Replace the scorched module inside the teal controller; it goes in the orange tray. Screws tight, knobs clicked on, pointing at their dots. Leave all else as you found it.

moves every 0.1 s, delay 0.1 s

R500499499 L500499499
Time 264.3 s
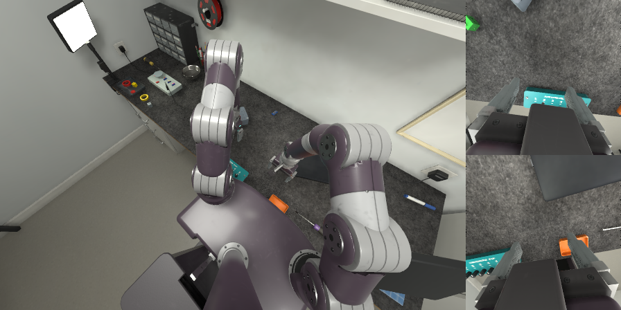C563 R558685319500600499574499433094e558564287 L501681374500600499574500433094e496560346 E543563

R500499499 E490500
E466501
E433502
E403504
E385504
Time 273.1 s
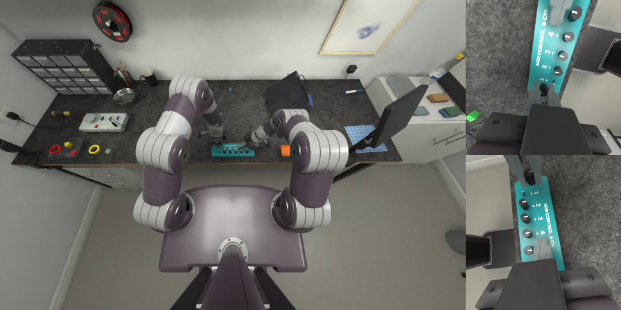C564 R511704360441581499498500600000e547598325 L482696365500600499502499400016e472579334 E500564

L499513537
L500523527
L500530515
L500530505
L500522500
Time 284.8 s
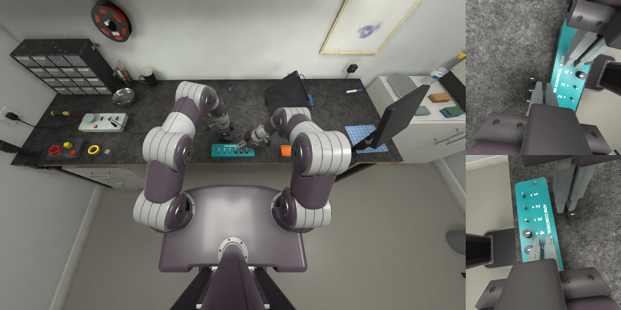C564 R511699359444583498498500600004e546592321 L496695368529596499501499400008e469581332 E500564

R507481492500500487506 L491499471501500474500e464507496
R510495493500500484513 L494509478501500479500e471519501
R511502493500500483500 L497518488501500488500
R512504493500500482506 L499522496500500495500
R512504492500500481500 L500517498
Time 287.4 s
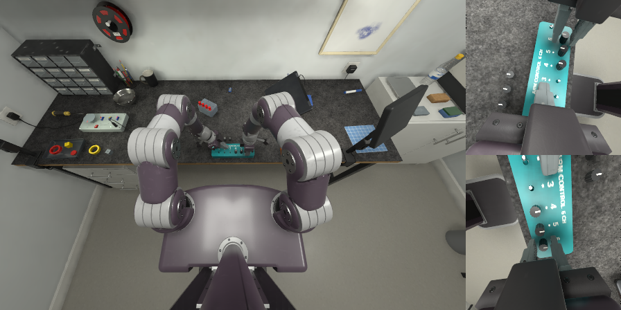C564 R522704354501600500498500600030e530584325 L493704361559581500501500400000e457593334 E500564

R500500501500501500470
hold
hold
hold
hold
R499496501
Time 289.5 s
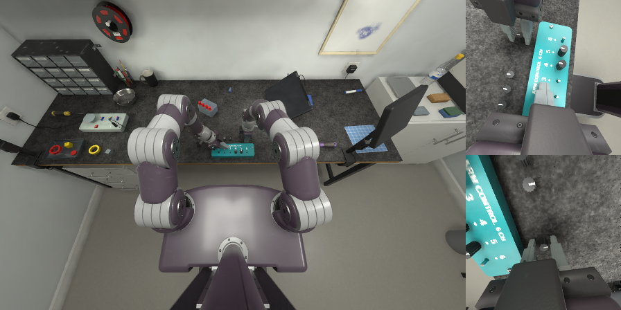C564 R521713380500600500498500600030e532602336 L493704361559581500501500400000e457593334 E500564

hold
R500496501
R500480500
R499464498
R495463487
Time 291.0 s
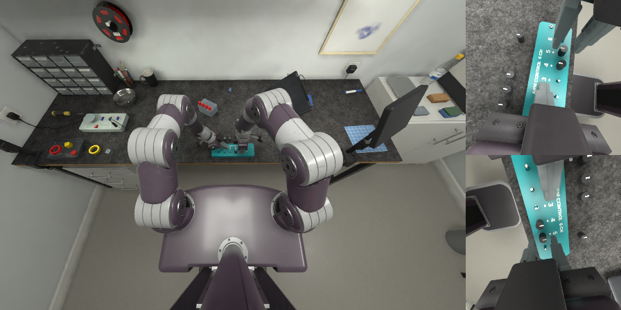C564 R513697354500600501499499600030e526579322 L493704361559581500501500400000e457593334 E500564

hold
hold
R499511500499499500500
R499521499
R500517500
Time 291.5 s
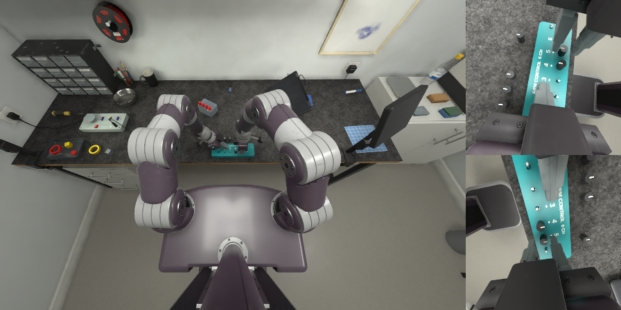C564 R513702353500600499498501600030e525583324 L493703361559581501501500400000e457593334 E500564

R500509500
hold
R499501500
hold
R500501501500500499470
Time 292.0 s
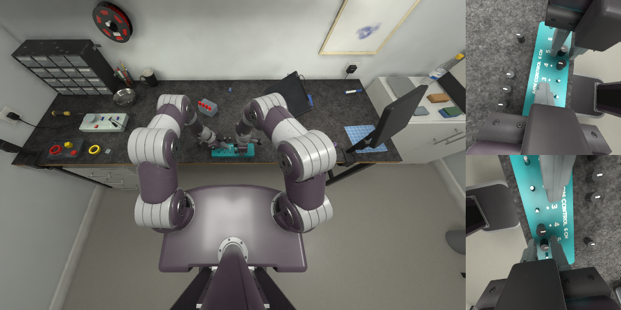C564 R513704353500600500498500600030e525584325 L493704361559581501501500400000e457593334 E500564

hold
R500500501500500500500
hold
R500498500
R500494500
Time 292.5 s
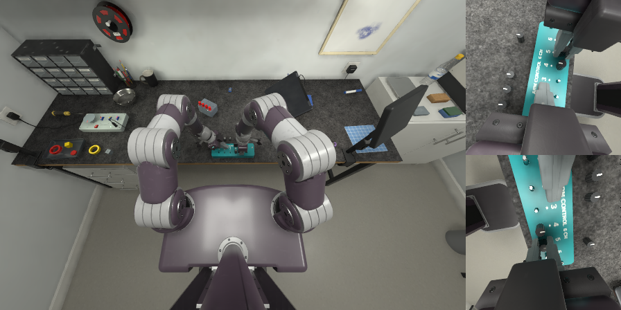C564 R513704353500600500498500600016e525584325 L493703361559581500501500400000e457593334 E500564

R500487501
R500481502
R500482513
R500491530
R499499542
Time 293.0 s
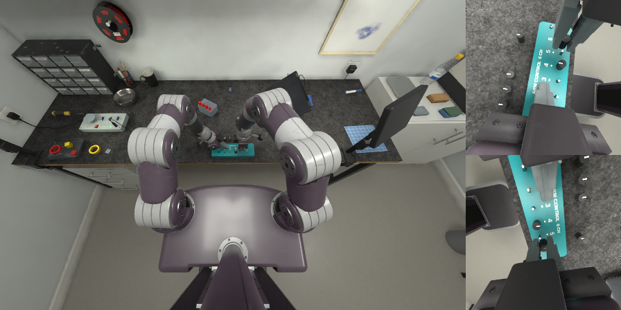C564 R513696360500600499497501600016e527580325 L493703361559581501501500400000e457593334 E500564

R499504547
R500510542
R500519533
R499526521
R500531509
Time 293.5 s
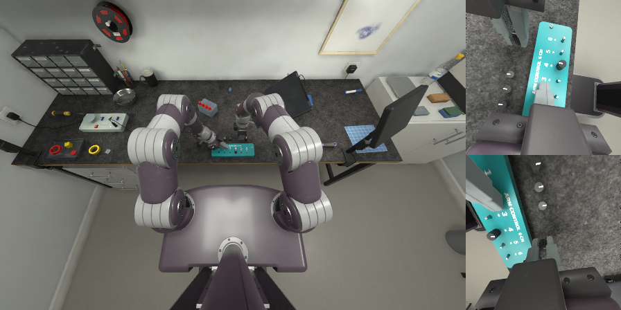C564 R513704378500600499497501600016e527596334 L493704360559581500501500400000e457593334 E500564

R500528502
R500518501
R499508500501500500514
hold
R500501500
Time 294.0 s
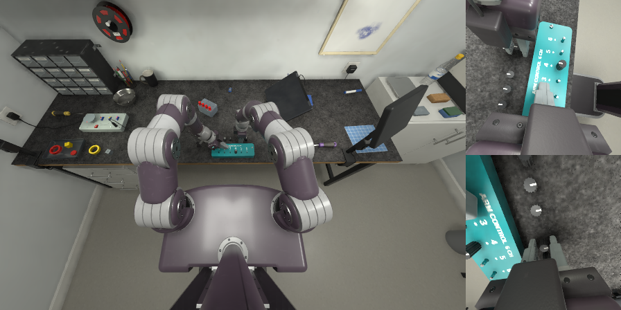C564 R513713379500600500497500600030e527603336 L493704361559581500501500400000e457593334 E500564

hold
R500489500
R499470500
R497461494
R494466481
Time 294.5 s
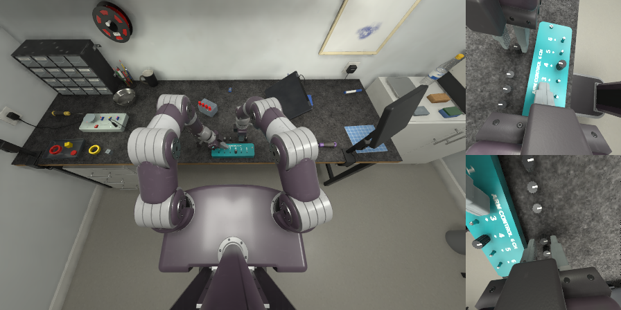C564 R513702378500600501497499600030e527594334 L493704361559581500501500400000e457593334 E500564

R490478470
R487492462
R486500458
R486502456
R489502465
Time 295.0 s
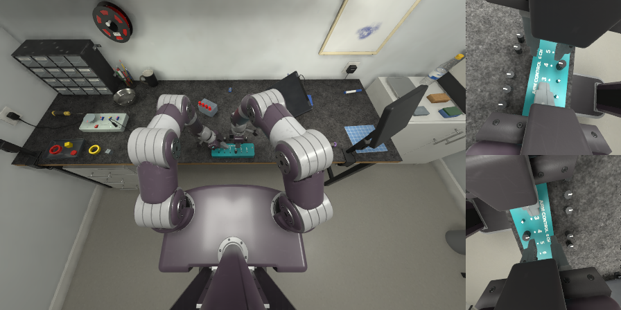C564 R506697357501600501497499600030e522581323 L493704361559581500501500400000e457593334 E500564

R495501484
hold
hold
hold
R499501500
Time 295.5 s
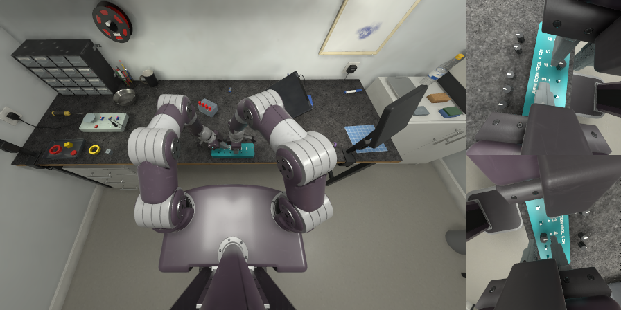C564 R505697353501600500497500600030e521580322 L493704361559581500501500400000e457593334 E500564

hold
hold
hold
R500510501
R500520501
R500518501
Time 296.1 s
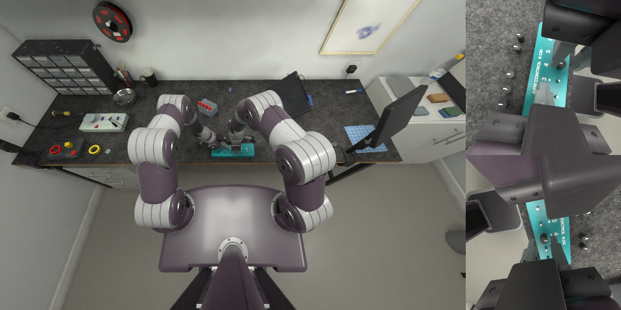C564 R505701353501600500497500600030e520584323 L493703361559581501501500400000e457593334 E500564

R500510501500500501500
hold
hold
R499500500
R499500500500500500470
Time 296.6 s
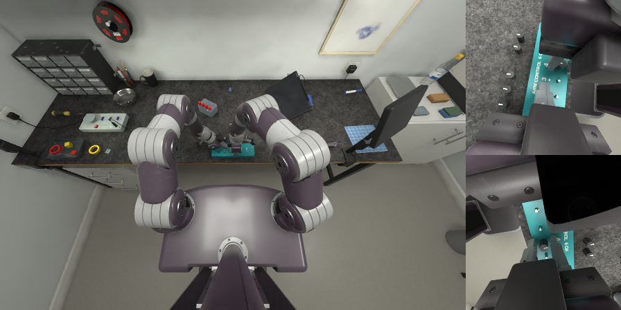C564 R505704353500600500497500600030e520586324 L493704361559581501501500400000e457593334 E500564

hold
hold
hold
hold
R500496500
R500491500
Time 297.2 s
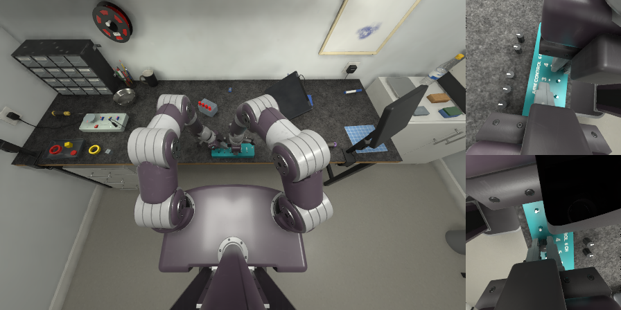C564 R505704353500600500497500600016e520585324 L493704361559581500501500400000e457593334 E500564

R500484501
R500480506
R500486522
R500496538
R500503545
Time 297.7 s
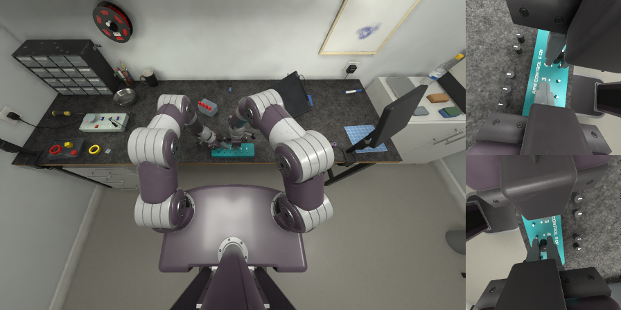C564 R505697362500600499497501600016e522583326 L493703361559581501501500400000e457593334 E500564

R500506545
R500514537
R500523527
R499529515
R499531505
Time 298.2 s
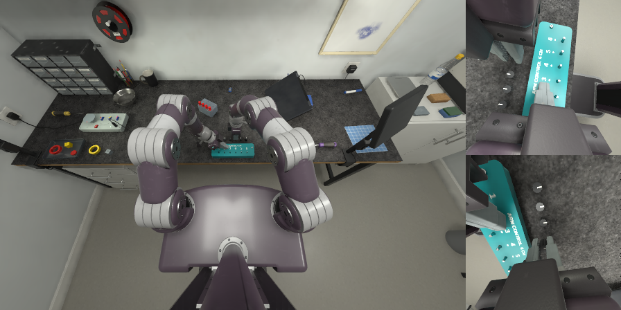C564 R505706379500600499497501600016e523600334 L493704360559581500501500400000e457593334 E500564

R500523501
R500513500501500500514
R500505500
hold
hold
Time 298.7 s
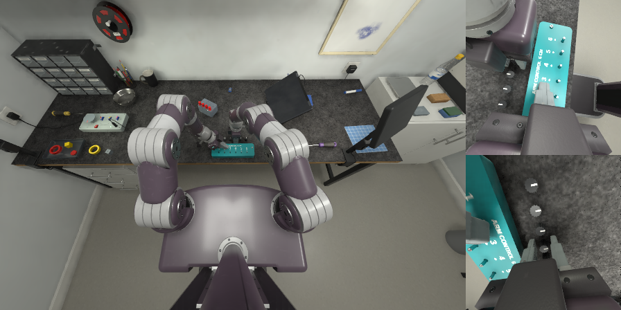C564 R505713379500600500497500600030e522605335 L493704361559581500501500400000e457593334 E500564

R499498500
R499486500
R500473500
R500467500
R500469500
R500481500
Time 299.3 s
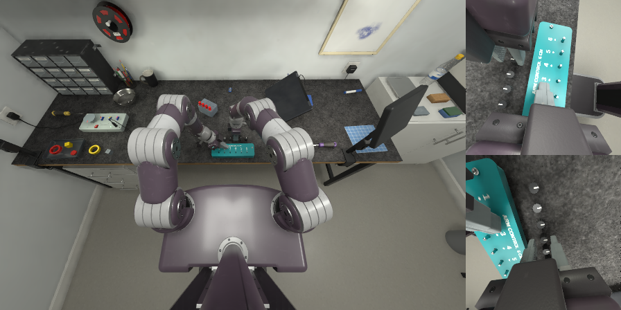C564 R505701379500600501497499600030e523593333 L493704361559581501501500400000e457593334 E500564

R500494500
R500499501
hold
hold
hold
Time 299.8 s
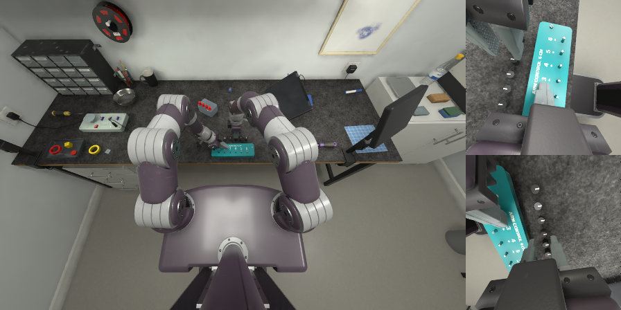C564 R505698379500600500497500600030e523592333 L493704361559581500501500400000e457593334 E500564

hold
R513486500500500499503 L500495498
R527475499500500498506 L499480498500499502510
R541481495500500498500 L499460499498495501507
R552492493500500497503 L497450495493490500508
R555498493500500497500 L493453492486481498500
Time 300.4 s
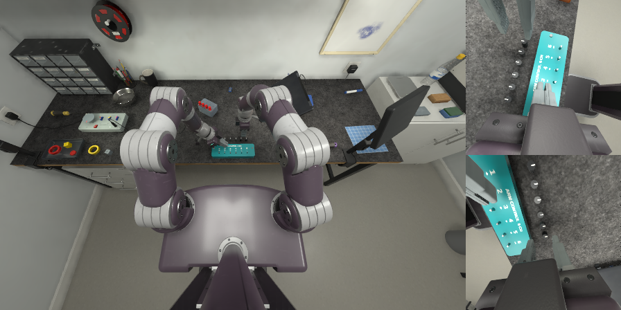C564 R522691377503600500498500600039e533583330 L492689359558582501510495401016e457579328 E500564

R556500494499500497504 L489459491480473497515
R556501496500500496500 L487463491477470497500
R556501495500500496503 L487464491476470497513
R556500494500500496500 L488464490476470497500
R556499494500500496504e528503495 L488464489476471497513
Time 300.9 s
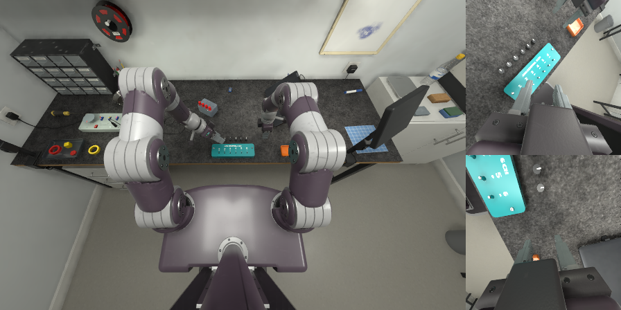C564 R552691375508600500498500600046e549580330 L485668354561579502557457430044e451561320 E500564

R556499495500500496500e528504496 L487464489476471497500e494487492
R556500495500500496504 L487464490475471497513
R556500495500500496500 L487464490476471498500
R556500495500500496503 L488467490477473498500
R555499495500500496500 L493479494485484498500
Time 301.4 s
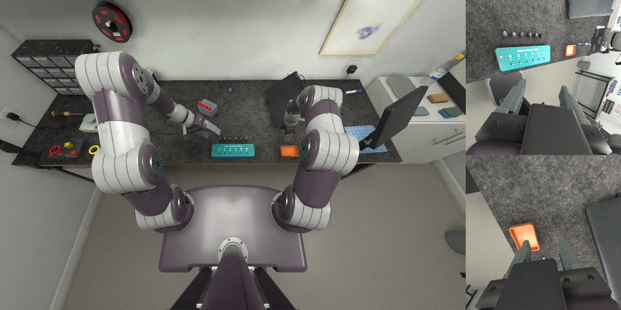C564 R582692374513599500498501600057e565582329 L478650349564577501577436494070e446548310 E500564

R556499495500500496504
R556499496500500496500
R556500495500500496503 L500499499
R556499495501500496500 L499499498500500500500
R556498494501500496504 L499499498
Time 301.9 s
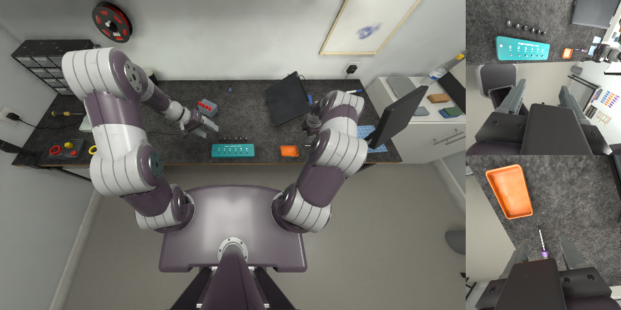C564 R613692372518598500498501600064e580587326 L478648349564576500576436501070e446547309 E500564

R555498494500500496500
R554500495500500496500
R546508496500500496500
R534513497
R518509498501500498500
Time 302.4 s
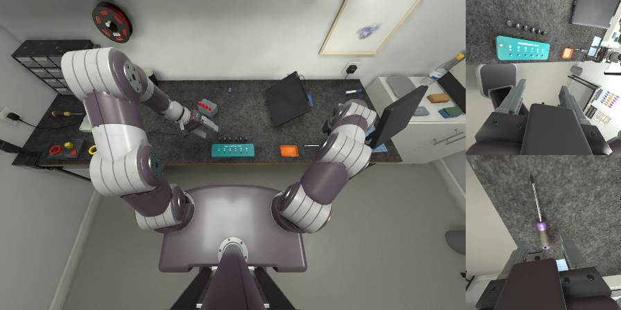C564 R639695370522597499498501600068e593597325 L477648349564576500576436501070e446547309 E500564

R505503499501500498503
hold
hold
R500499499
hold
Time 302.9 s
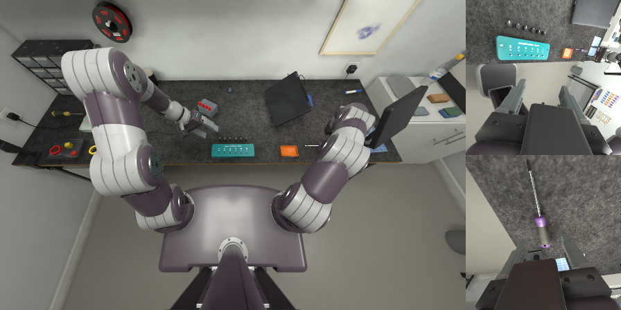C564 R640696370524597500498500600071e594599325 L477648349564576500576436501070e446547309 E500564

hold
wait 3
R499498499
R499497498 L498499498
R499498498
hold
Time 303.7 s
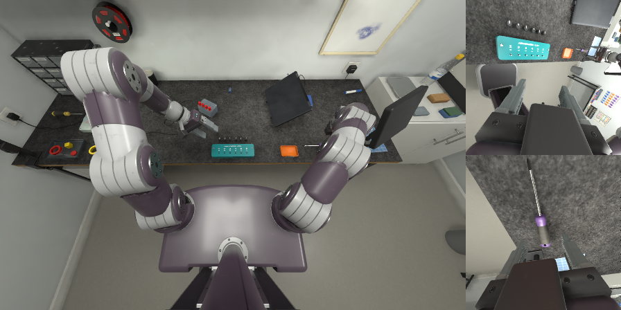C564 R640696370524597500498500600071e593598324 L477648349564576500576436501070e446547309 E500564

hold
hold
R494517499500500500486
R490534499500501500484
R492536500
R496530500
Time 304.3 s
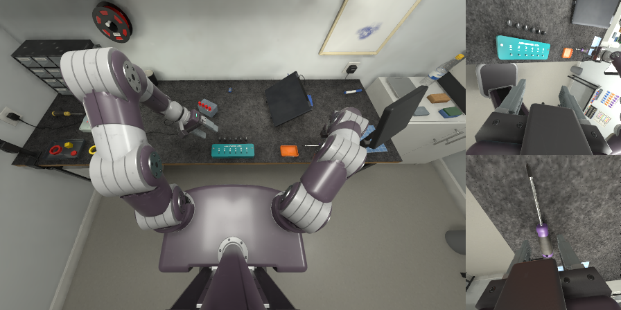C564 R638708369524597499499501600055e593607326 L477648349564576500576436501070e446547309 E500564

R498518499
R499508499
hold
R499499499
hold
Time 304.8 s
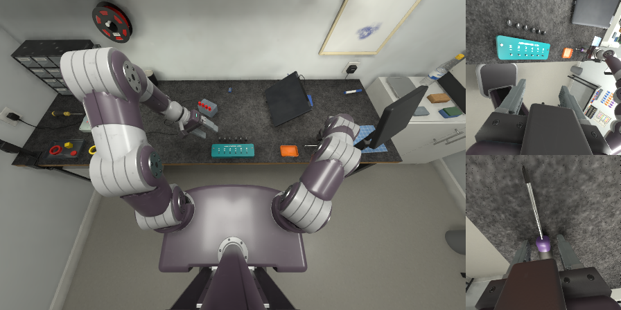C564 R638713369524597500499501600055e593612326 L477648349564576500576436501070e446547309 E500564

R499499499501500500460
R499499499501500500460
R499498499500500500460
R499498499500500500473
hold
hold
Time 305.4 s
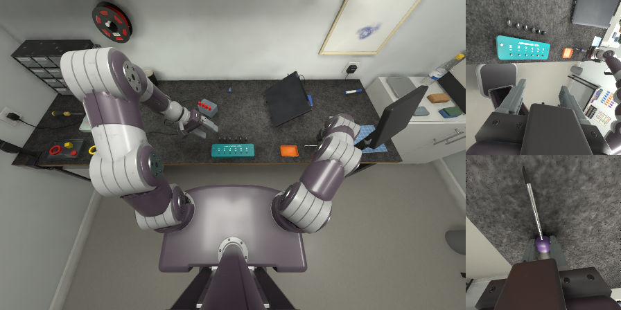C564 R637713369524597501499500600027e593612326 L477648349564576500576436501070e446547309 E500564

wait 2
R499486499
R499472499
R499459499
R497450498499501500500
R491447498500505502500
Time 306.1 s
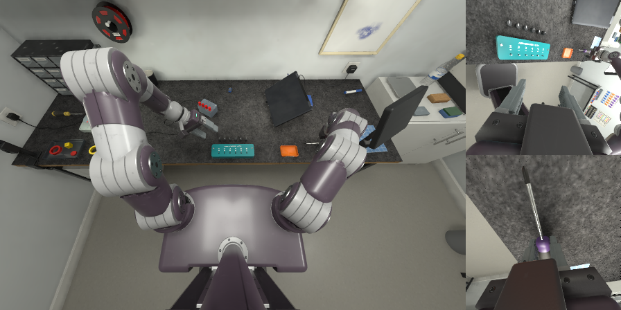C564 R637700369524597501499499600027e592597325 L477648349564576500576436501070e446547309 E500564

R481451497502511504500
R465465494504522508500
R452479492505530511500
R445488491504534512500e481479494
R443493491503536513500e482485494
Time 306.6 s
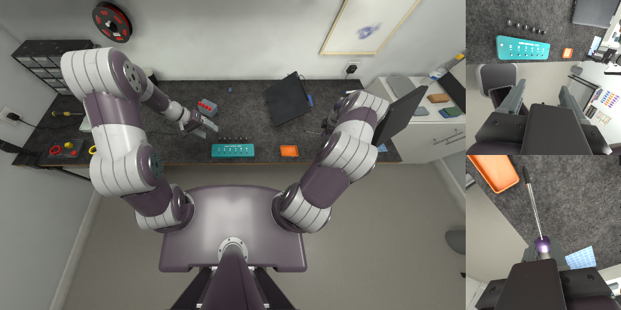C564 R621681367513599501536495593027e584578321 L477648349564576500576436501070e446547309 E500564

R443495491502537513500e491494497 Le499499502
R443494491500536513500e484486497 Le499498503
R443494491499536513500
R443495491497536514500
R443494491495536514500
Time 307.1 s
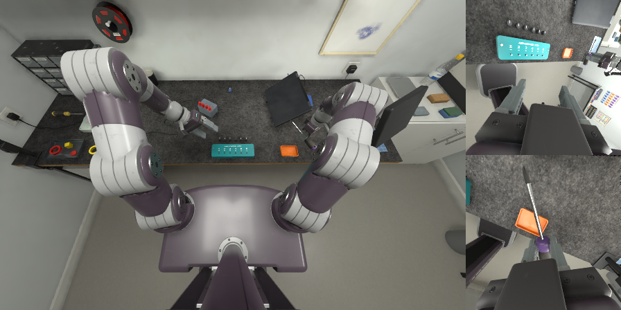C564 R590679362491600500587508548027e574570318 L477648349564576500576436501070e446547309 E500564

R444494491494535513500
R443494491492535513500
R444494491490535513500
R444494491489535513500
R444493491488534513500
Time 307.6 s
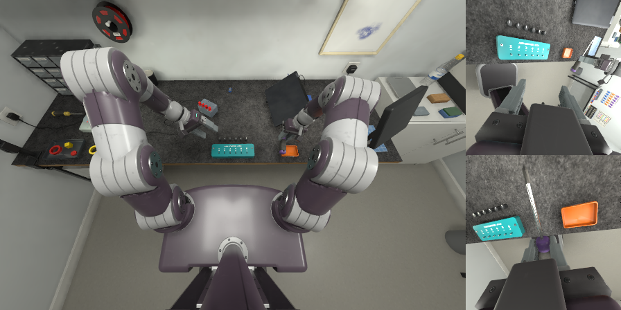C564 R560676358469595499593530481027e565565317 L477648349564576500576436501070e446547309 E500564

R443493491486534514500
R444493491485533514500
R444493491483532513500
R444493491482531513500
R445492491481530513500
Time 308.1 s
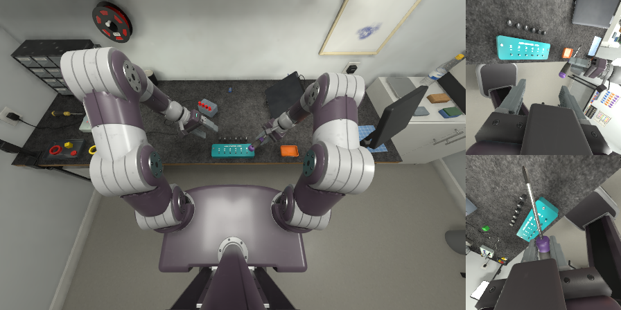C564 R529673353448586499554532422027e554564318 L477648349564576500576436501070e446547309 E500564

R445492491479530513500
R445492491478529513500
R449492492479526513500 L502501499
R469495495487515508500 L511510499500500498500
R490498497495505504500 L521519499500500497500
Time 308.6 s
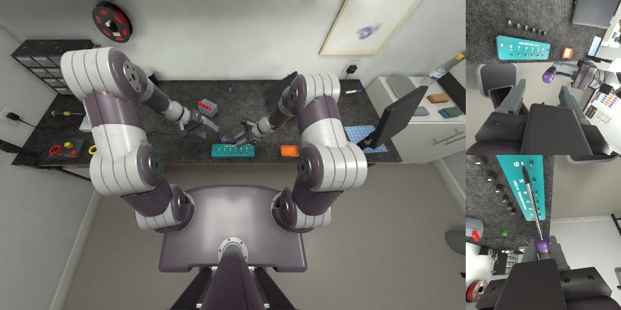C564 R501670348431573499503502400027e544565319 L478649349565576500576435501070e447549311 E500564

L526523499500500497500
L527523499501500496500
L526523499501500496500
L523522499500499497500
L514513498500499498500
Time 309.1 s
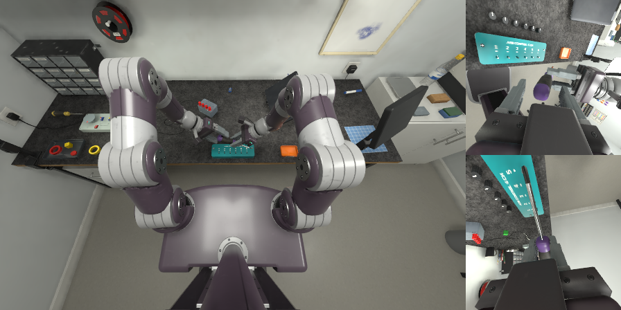C564 R500670348430571499501500400027e544565319 L492662349570572500572430500070e452559320 E500564

L506504499
hold
hold
hold
hold
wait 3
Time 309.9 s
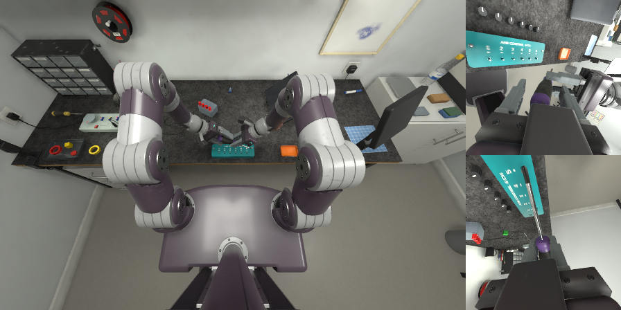C564 R500670348430571499501500400027e544565319 L495664349571571500571429501070e453560320 E500564

R501499499 L501499499
hold
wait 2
L503495498500500500473
L506492497500499500460
L505494497500500500460
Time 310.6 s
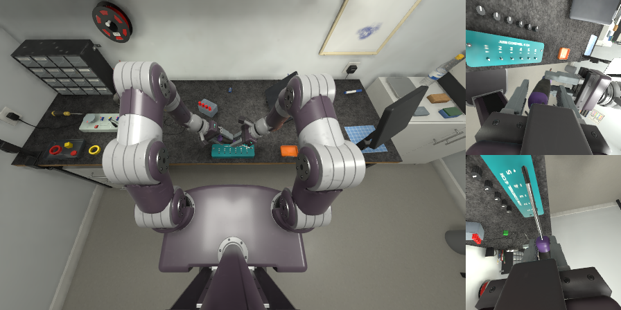C564 R500669348430571499501500400027e544565319 L496663349570571501571430501032e454559319 E500564

L504497498500500499469
R499500500500501499500
hold
hold
hold
R498499500501501500523
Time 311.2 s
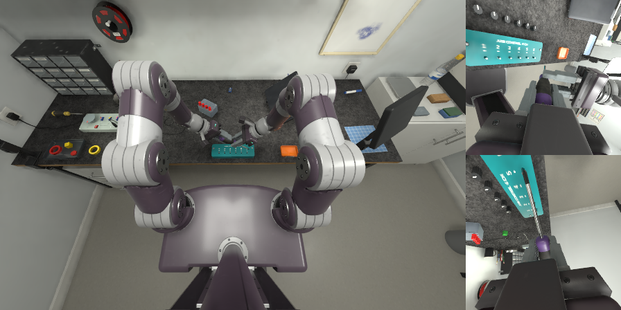C564 R500669348430571498502499400027e544565319 L496662348571571500571429501030e454558319 E500564

hold
hold
hold
R506494498
R516484498
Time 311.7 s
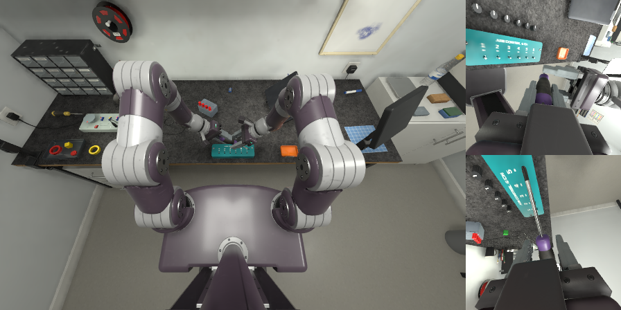C564 R500669348430571499501500400050e545565318 L497662348571571501571429502030e454558319 E500564

R529479496
R541480492
R547486490502497500496
R546494491507492500500
R536504494513486501492
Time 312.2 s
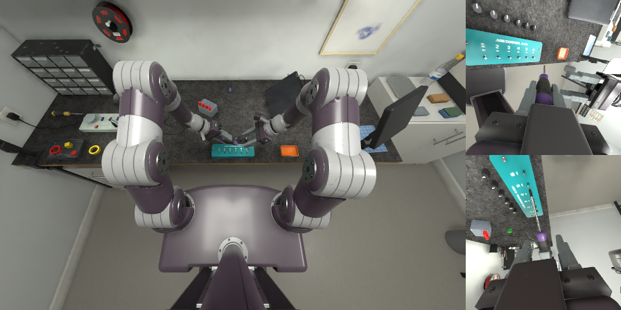C564 R520660346429571500504504400046e558558313 L497662348571571501571429502030e454558319 E500564

R520515499518481502500
R509522502521478502493 L498491500504504502500
R503523504522478502500 L495475502511512505500
R501524503523479502492 L491472502519522508500
R500524503523480502500 L488485504525531512500
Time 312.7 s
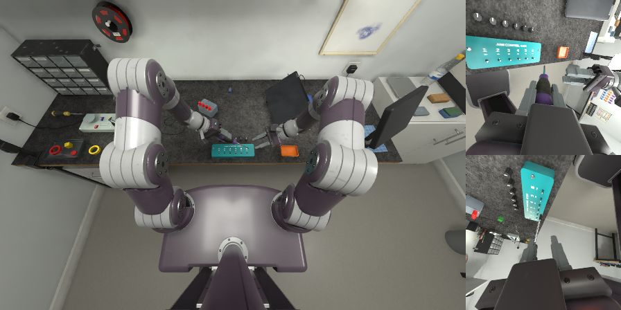C564 R528670346426567498538540417023e564570318 L495656349567574501573434484030e455552313 E500564

R500524504522480503493 L486497506528537514500
R500524505523480503500 L485501507527540515500
R501524504523481502493 L485503507525542515500
R501524504524481502500 L485503506523544515500
R500525504524481503492 L485503505521544515500
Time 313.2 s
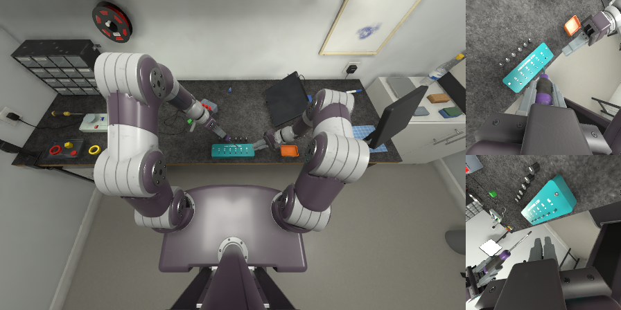C564 R528684349422563498559571461008e567584326 L487655353545589500544477413029e457549309 E500564

R500529504524482503500 L485503506519546515500
R500531503519486502500 L485503506515547515500
R500533501510493501500 L484503506513548515500
R500528500504498500500e506524517 L485502506510548515500e504502501
R500518499 L485502506508548515500
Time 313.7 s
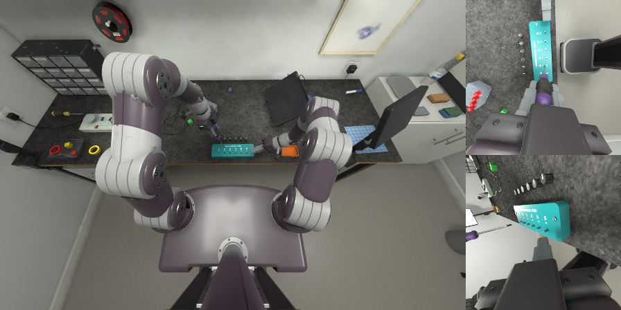C564 R528701351420559497559580501000e571600336 L479657356519598500459507409029e461550310 E500564

R500512499 L486504505505543513500
R500509499 L489506503502532510500
R500508499 L494506502501520506500
L498503502501509503500
hold
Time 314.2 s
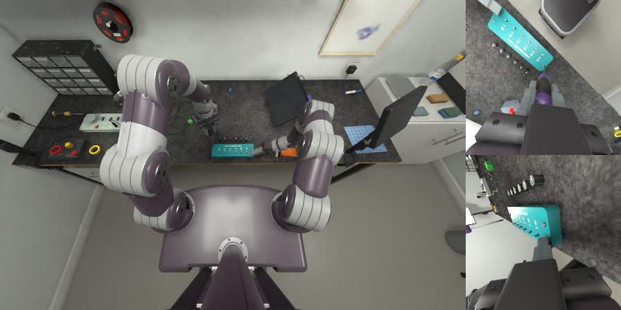C564 R528705352419558498558581502000e572604338 L474660359500600500414500449029e464552313 E500564

hold
L500499500
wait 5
L501500501
L501500502
L500499501
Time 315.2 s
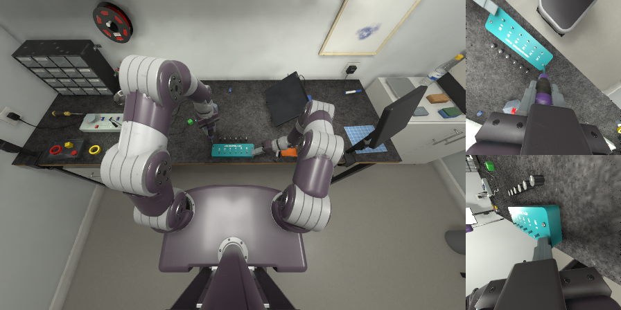C564 R528705352419558498558582502000e572604338 L474660360500600500414500450029e464552313 E500564

hold
hold
L500507504500503500500
L500515508500506500500
L500514506
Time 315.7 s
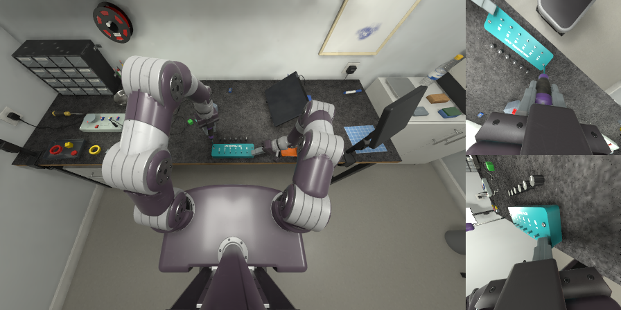C564 R528705352419558498558581502000e572604338 L473663362500600500411500454029e464555316 E500564

L500509502
L501505500
L501503499
L500502500
L500502500
